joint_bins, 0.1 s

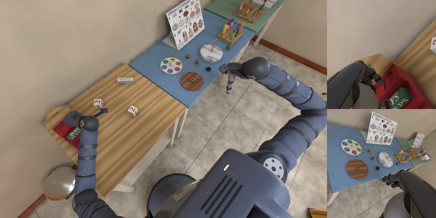R joints 100 83 -71 126 -107 100 -114, 430 -392 329, 0 0 -100, 87 -50 0, 96, tips 15 -12 123, 21 106 124, 4 106 125, -13 107 122, -28 104 102. L joints 40 29 -29 92 -6 -86 39, 657 345 128, 15 36 -92, -88 -37 -29, 19, tips 15 -23 124, 15 -71 126, 7 -43 74, -10 -40 66, -22 -39 60. Torso joints 742. Base. Camera 147 97 906, 43 -23 -87, -45 -89 2

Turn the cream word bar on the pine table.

128 129 128 129 128 129 129 255 128 128 128 128 128 128 128 128 128 128 128 128 128 128 128 128 128 128 129 128 127 128 52 128 128 128 128 128 128 128 128 128 128 128 128 128 128 128 128 135 128 118
